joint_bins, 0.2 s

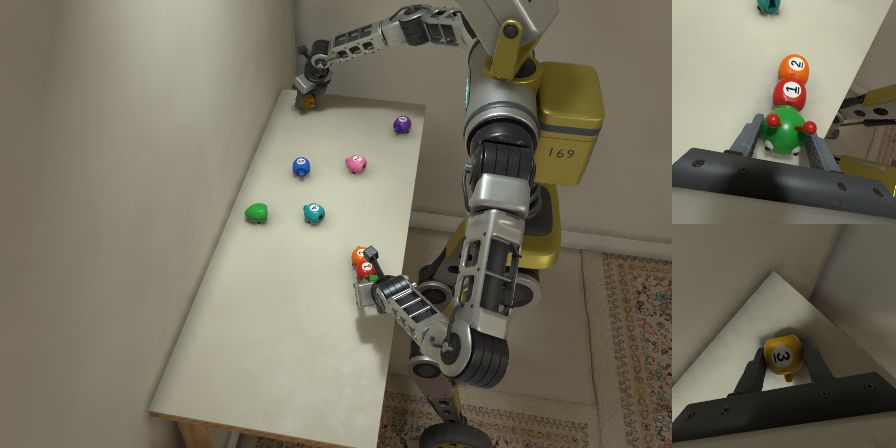R joints 57 48 -81 45 -110 45 41, 547 -512 760, 30 -22 -93, -58 -82 0, 47. L joints 3 68 -62 121 -135 20 -15, 252 155 764, 27 -61 -74, -92 -40 0, 55. Torso joints 447. Base. Camera 180 1029 1898, 12 -68 -73, -98 -18 0

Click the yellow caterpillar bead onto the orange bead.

127 138 127 148 126 127 124 78 128 128 128 128 128 128 128 97 128 128 128 128
